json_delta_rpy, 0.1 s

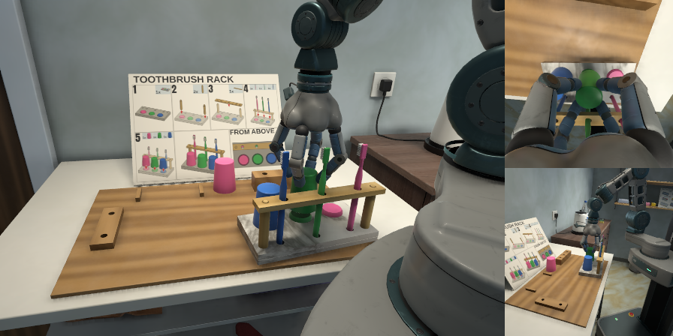R 364 -207 892, 0 0 -100, -97 -24 0, 42, tips 0 -30 157, 31 0 157, 0 31 157, -30 0 158. Base. Camera 87 300 1147, 58 -71 -40, -77 -64 3

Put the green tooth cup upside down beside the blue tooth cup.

{"arm": {"position": {"x": 0.5, "y": -0.1, "z": -1.8}, "grip": 0.17}}
